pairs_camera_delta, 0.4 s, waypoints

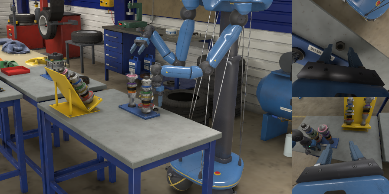R -71 -314 2631, -45 76 -48, -84 -17 52, 55. L 64 45 2455, -1 96 30, 87 15 -47, 50. Base. Camera 815, 1 -95 -30

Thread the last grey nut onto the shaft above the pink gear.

R: position x=+0 y=+0 z=+0 | L: position x=-2 y=+28 z=+7 rotation rx=+0.0 ry=-2.0 rz=-0.7 | base forward=+0 left=+0 turn_left=+0.0
